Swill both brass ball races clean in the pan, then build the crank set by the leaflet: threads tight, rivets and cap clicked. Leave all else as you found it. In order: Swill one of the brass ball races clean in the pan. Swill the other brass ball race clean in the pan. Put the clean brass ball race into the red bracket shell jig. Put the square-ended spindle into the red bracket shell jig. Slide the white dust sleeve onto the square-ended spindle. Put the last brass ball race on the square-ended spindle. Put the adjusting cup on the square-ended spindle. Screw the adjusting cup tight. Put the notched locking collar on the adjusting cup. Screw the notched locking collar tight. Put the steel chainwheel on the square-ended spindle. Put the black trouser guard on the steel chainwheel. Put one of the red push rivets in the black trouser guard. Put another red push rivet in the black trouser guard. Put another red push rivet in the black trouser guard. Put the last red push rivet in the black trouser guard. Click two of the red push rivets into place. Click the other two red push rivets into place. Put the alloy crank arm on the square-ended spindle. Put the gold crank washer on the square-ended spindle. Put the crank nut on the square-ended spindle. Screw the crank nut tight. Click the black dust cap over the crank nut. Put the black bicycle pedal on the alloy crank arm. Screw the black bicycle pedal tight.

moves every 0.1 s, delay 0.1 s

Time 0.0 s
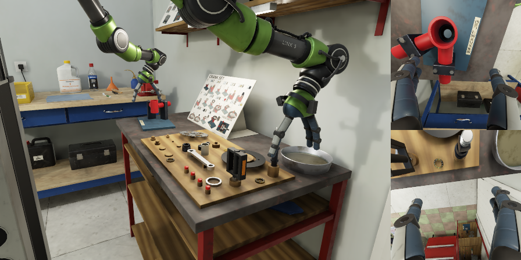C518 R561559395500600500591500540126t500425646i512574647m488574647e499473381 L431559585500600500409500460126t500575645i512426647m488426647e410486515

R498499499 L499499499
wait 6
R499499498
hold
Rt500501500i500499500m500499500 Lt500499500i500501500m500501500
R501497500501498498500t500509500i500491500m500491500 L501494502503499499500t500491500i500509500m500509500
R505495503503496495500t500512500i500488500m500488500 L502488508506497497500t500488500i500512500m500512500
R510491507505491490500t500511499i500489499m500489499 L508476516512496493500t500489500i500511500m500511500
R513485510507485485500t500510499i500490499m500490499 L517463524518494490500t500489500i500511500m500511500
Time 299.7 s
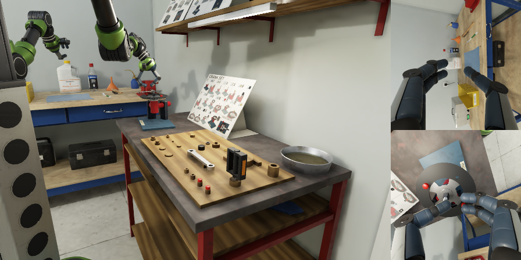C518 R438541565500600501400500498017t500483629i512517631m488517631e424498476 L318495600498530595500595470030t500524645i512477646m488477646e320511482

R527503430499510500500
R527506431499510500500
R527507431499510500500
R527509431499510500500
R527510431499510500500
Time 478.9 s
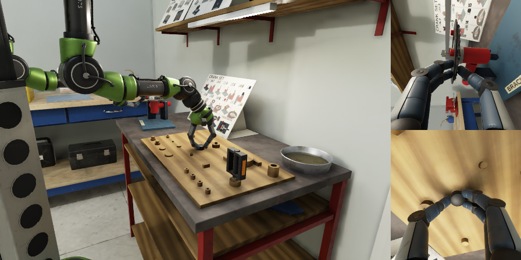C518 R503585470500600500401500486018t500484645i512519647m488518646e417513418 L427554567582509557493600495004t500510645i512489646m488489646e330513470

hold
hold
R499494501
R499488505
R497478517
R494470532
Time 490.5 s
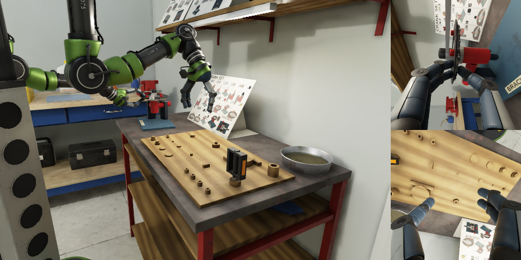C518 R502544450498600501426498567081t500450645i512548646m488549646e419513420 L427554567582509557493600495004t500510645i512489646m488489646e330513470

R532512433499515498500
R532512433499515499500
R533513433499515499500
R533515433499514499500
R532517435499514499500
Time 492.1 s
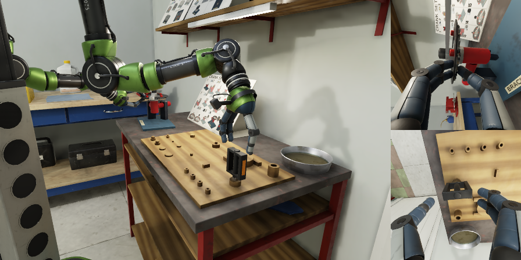C518 R525557401500600500456500590081t500450645i512548646m488549646e432513423 L427554567582509557493600495004t500510645i512489646m488489646e330513470

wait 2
R497502502
R497506503
R497512503
R498515502
R498517500
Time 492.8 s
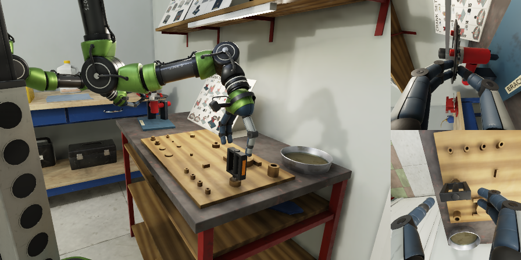C518 R524561402500600500456500590081t500450645i512548646m488549646e431514423 L427554567582509557493600495004t500510645i512489646m488489646e330513470

R498515500500500499500
R498511499
hold
hold
Rt500504500i500495500m500495500
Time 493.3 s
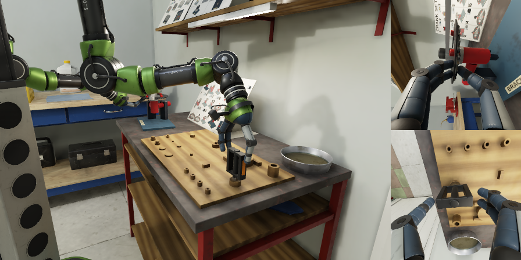C518 R524565402500600500456500590081t500450645i512548646m488549646e430514423 L427554567582509557493600495004t500510645i512489646m488489646e330513470

Rt500505500m500494500
Rt500505500i500495500m500494500
Rt500505500i500495500m500494500
Rt500505500i500495500m500495500
Rt500505500i500495500m500495500
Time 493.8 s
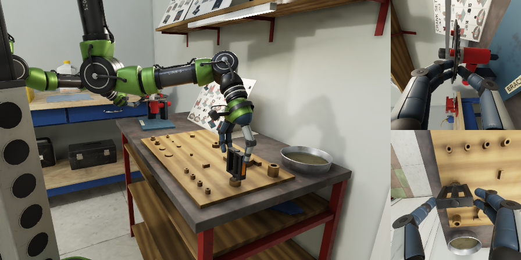C518 R524565402500600500456500590067t500457645i512541646m488541646e430514423 L427554567582509557493600495004t500510645i512489646m488489646e330513470

Rt500505500i500495500m500495500
Rt500499500i500495500m500500501
Rt500502500i500498500m500498500
Rt500509499i500495500m500494500
Rt500516498i500491499m500489499
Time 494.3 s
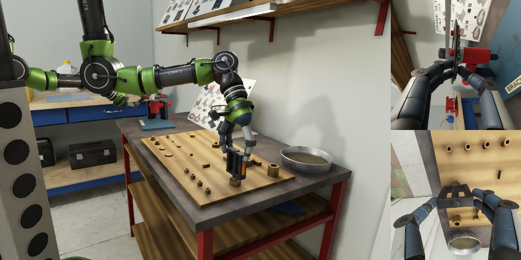C518 R524565402500600500456500590063t500459645i512538646m488539647e430514423 L427554567582509557493600495004t500510645i512489646m488489646e330513470

Rt500517497i500488498m500488498
Rt500517497i500487498m500486498
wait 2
R499495499
R499490500
R499486500
R497483504500499500500
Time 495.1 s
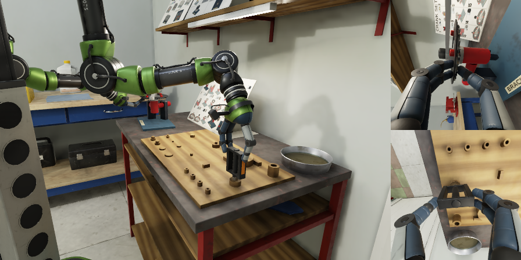C518 R524564402500600500456500590060t500461645i512538646m488539647e430514423 L427554567582509557493600495004t500510645i512489646m488489646e330513470

R490478514500495500500
R482474527500491500500
R473472541500487500500
R467472550500484500500
R465473556501483500500
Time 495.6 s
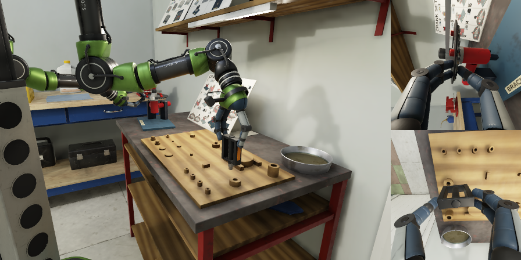C518 R519555411501600499447501585060t500461645i512538646m488539647e423514424 L427554567582509557493600495004t500510645i512489646m488489646e330513470

R464474558501482500500
R463476558501481501500
R463478558501481501500
R463479558501481501500
R463479559501481501500
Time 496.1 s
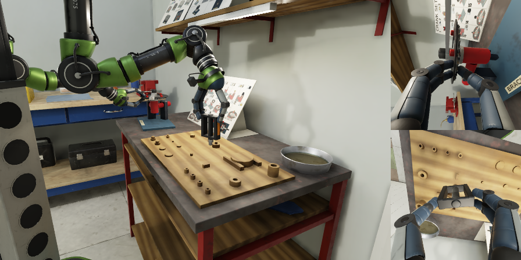C518 R505545435501600500427501569060t500461645i512538646m488539647e414513419 L427554567582509557493600495004t500510645i512489646m488489646e330513470

R463480560501481501500
R462480560501481501500
R462481560501481501500
R462481559502481501500
R463482560502481501500
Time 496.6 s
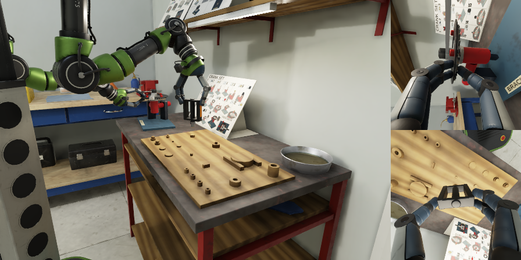C518 R491537460500600499412500547060t500461645i512538646m488539647e416513415 L427554567582509557493600495004t500510645i512489646m488489646e330513470

R463482560501481501500
R463483561501481501500
R462483561501481501500
R462484561501481501500
R462484561501481501500
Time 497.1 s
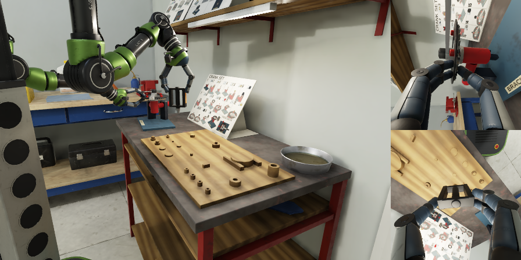C518 R477530485500600500403500522060t500461645i512538646m488539647e424514422 L427554567582509557493600495004t500510645i512489646m488489646e330513470

R462484561501481501500
R462484561501482501500
R462485561501482501500
R462486561501483501500
R462488561501484501500
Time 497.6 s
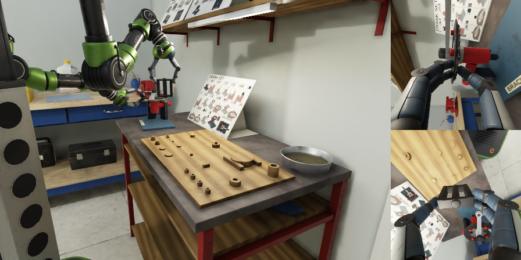C518 R462524510499600500400499497060t500461645i512538646m488539647e428512439 L427554567582509557493600495004t500510645i512489646m488489646e330513470

R462489561501486501500
R463492559500487501500
R466495555500488501500
R473500543501491501500
R480504530501493501500
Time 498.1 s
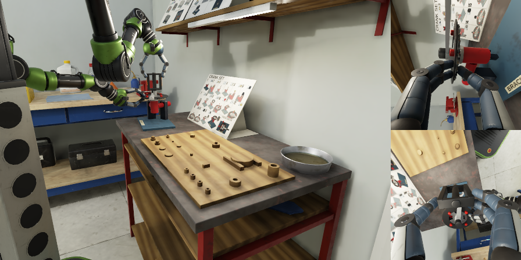C518 R448521534498600499403498477060t500461645i512538646m488539647e427508457 L427554567582509557493600495004t500510645i512489646m488489646e330513470

R489505516
R495502506501498500500
Lt500489495
hold
hold
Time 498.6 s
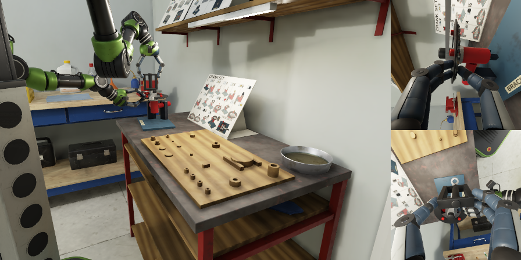C518 R444523541498600500404498473060t500461645i512538646m488539647e426507459 L427554567582509557493600495004t500510645i512489646m488489646e330513470

hold
hold
R500500497
R501501495501500500500
R502502493
R502502493
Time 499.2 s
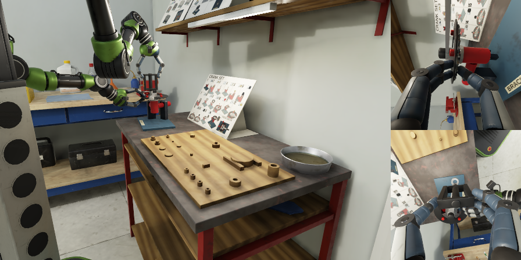C518 R444523540498600501404498473060t500461645i512538646m488539647e426507458 L427554567582509557493600495004t500510645i512489646m488489646e330513470

R502502493
R501503494501500500500
R501504496
R500505497
R500505498
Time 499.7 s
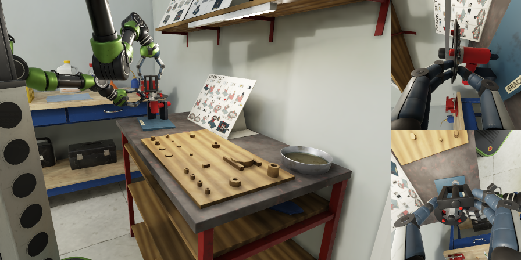C518 R445525538498600502404498473060t500461645i512538646m488539647e426508455 L427554567582509557493600495004t500510645i512489646m488489646e330513470

R500506499
R500506499
R499505499
R499503499
R500499499 Li500507497
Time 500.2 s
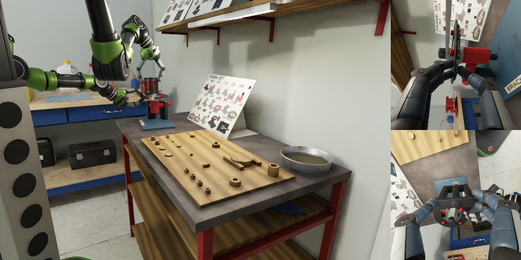C518 R445527538498600502404498473060t500461645i512538646m488539647e426509454 L427554567582509557493600495004t500510645i512489646m488489646e330513470

hold
R500498500
hold
R499499499
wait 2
R499499499499508498500
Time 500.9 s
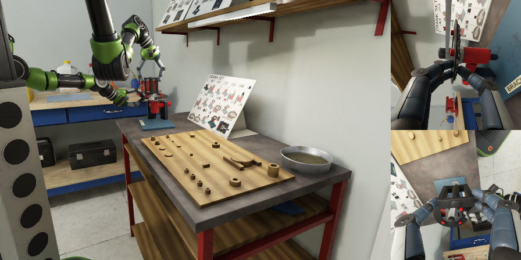C518 R445527538497600502404498473060t500461645i512538646m488538647e427509454 L427554567582509557493600495004t500510645i512489646m488489646e330513470

R499499499498514497500t500512499i500490499m500489499
R499499499498514497500t500504500i500496500m500496500
R499498499499509498500t500499500i500501500m500501500
R500499499t500498500i500502500m500502500
R500500499t500497500i500503500m500503500
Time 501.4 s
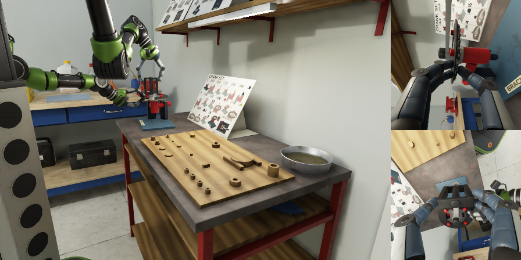C518 R445527538500600500401500486063t500459645i512539646m488540647e426508457 L427554567582509557493600495004t500510645i512489646m488489646e330513470

R500501499t500496500i500504500m500504500
R499501500t500493500i500508500m500508500
R497500505500497500500m500506500
R495500511500494500500
R489499515500492500500
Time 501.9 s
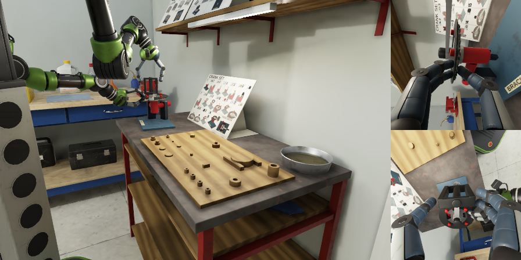C518 R445527539500600500401500485078t500452645i512547647m488547647e426507458 L427554567582509557493600495004t500510645i512489646m488489646e330513470

R484499516500491500500
R479499510500491500500 Li500507498
R477499502500491500500
R483499493501491500500
R493499487501491500500 L500499498
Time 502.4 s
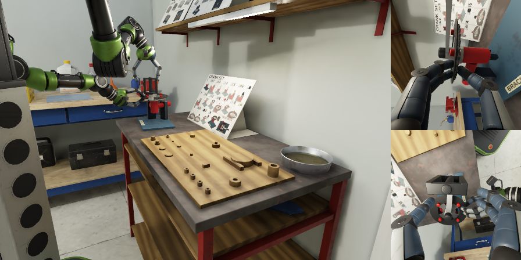C518 R438527544500600499404500473079t500451645i512548646m488548647e424507459 L427554567582509557493600495004t500510645i512489646m488489646e330513470

R506500481501491500500
R515500476500491500500
R516500470500491500500 Li500507497
R511499466500491500500
R500499465500492500500
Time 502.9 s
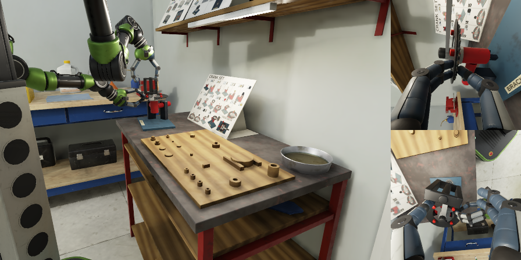C518 R441527535500600500408500461079t500451645i512548646m488548647e425510449 L427554567582508557493600495004t500510645i512489646m488489646e329513470

R491499466500492500500
R481500473500492500500
R475500480499491500500
R472500491499491500500
R472499500500491500500
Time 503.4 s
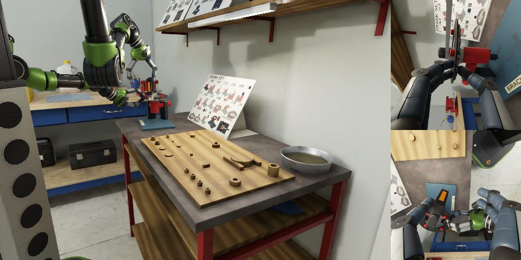C518 R435527525500600500413500450081t500449645i512548646m488548647e424512439 L427554567582508557493600495004t500510645i512489646m488489646e330513470

R475500511500491500500t500502500
R481500518500492500500
R490499525500494501500t500503500
R500499528
R510499528
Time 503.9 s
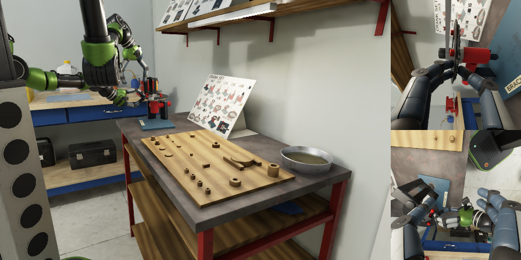C518 R428528530500600500419500441078t500452645i512548646m488548647e423511445 L427554566582508557493600495004t500510645i512489646m488489646e330513470

R519500524t500499501
R525500516
R529500506t500497500
R530499495t500497500
R527499485t500497500
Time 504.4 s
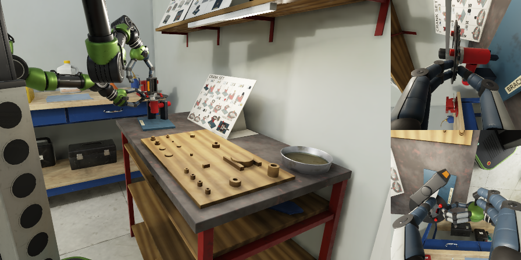C518 R436528538500600500420500440078t500453646i512548646m488548647e425510450 L427554566582508557493600495004t500510645i512489646m488489646e330513470

R521499476t500497500
R513499471
R502500468500500499500t500498499
R492500469
R482500474
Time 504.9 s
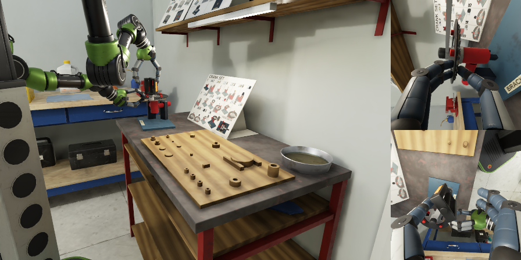C518 R442528529500600500420500440082t500449645i512548646m488548647e426512440 L427555567582509557493600495004t500510645i512489646m488489646e330513470

R475499481
R471499491t500503500
R469499500
R472500511t500504500
R476500519
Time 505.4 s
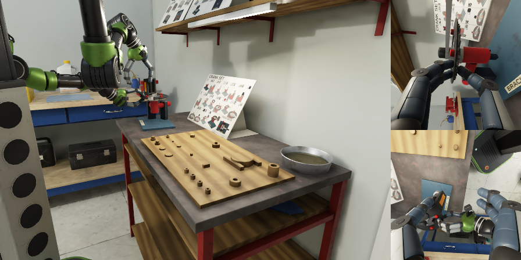C518 R432528524501600500420501440082t500449645i512548646m488548647e424513438 L427555567582509557493600495004t500510645i512489646m488489646e330513470

R485499526t500504501
R493499528
R499499521
Rt500499500
Rt500498500
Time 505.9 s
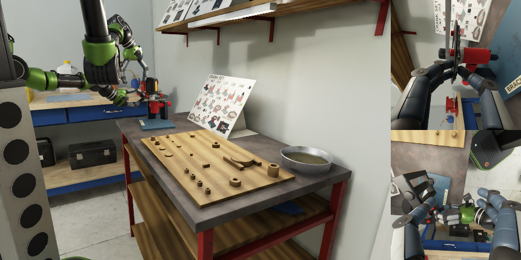C518 R428528533500600500420500441077t500454646i512548646m488548647e423511447 L427554567582508557493600495004t500510645i512489646m488489646e330513470

hold
Rt500497500
hold
Rt500497499
R503500503t500497499
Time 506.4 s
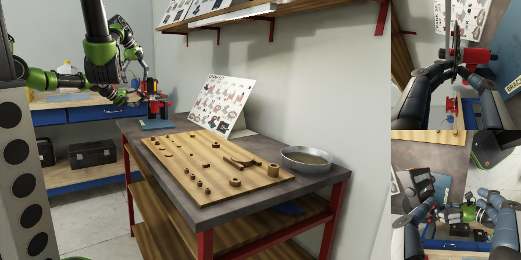C518 R428528534500600500420500440079t500452646i512548646m488548647e423511447 L427554566582508557493600495004t500510645i512489646m488489646e330513470

R510500510
R519499514t500497500
R526499512
R529499505
R530500495
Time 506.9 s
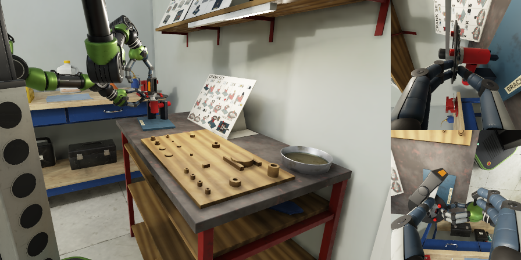C518 R435528538500600500420500440080t500450645i512548646m488548647e424510450 L427554566582508557493600495004t500510645i512489646m488489646e330513470

R526500485
R520500476
R511499471
R501499468
R491499470t500501500
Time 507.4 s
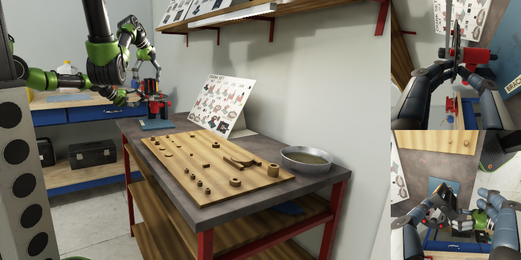C518 R442528530500600500420500440082t500448645i512548646m488548647e426512442 L427555567582509557493600495004t500510645i512489646m488489646e329513470

R482500474
R475500482t500502500
R470500490t500503500
R469499501t500504500
R471500511
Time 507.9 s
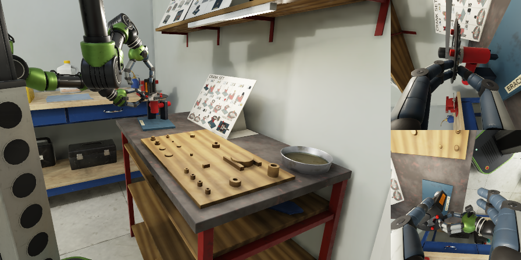C518 R433528523501600500420501440082t500449645i512548646m488548647e424513437 L427555567582509557493600495004t500510645i512489646m488489646e330513470

R478499520t500504500
R486499526
R496499529
R507500529
R516500525t500499501
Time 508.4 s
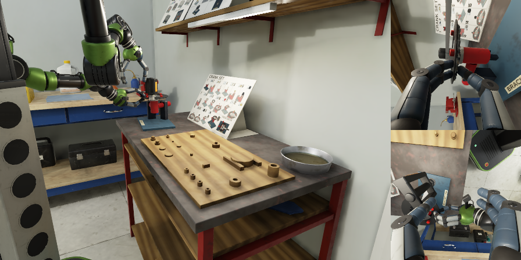C518 R428528533501600500420500441077t500454645i512548646m488548647e423511446 L427554566582508557493600495004t500510645i512489646m488489646e330513470

R524500518
R528499508t500498500
R531499498t500497500
R528499488
R523500479t500496500
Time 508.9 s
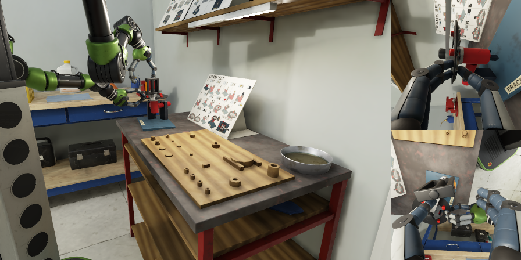C518 R439528537500600500420500440078t500453646i512548646m488548647e425510449 L427554566582508557493600495004t500510645i512489646m488489646e330513470

R515499473
R505500468
R495499468500499500500
R485500471500497500500t500500499 Lm500509496
R478499477500494500500
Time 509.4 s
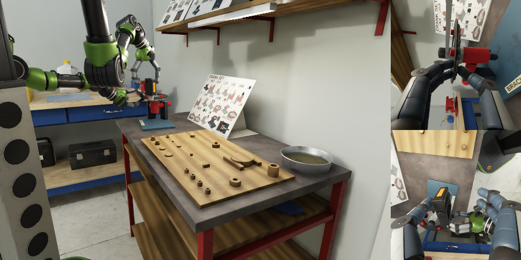C518 R441528526500600500421500439082t500448646i512548646m488548647e426513438 L427555567582508557493600495004t500510645i512489646m488489646e330513470

R473500485500493500500t500502500
R472499495500492500500t500503500
R473500506500492500500t500504500
R477499515500492500500
R485499522500492500500t500504500
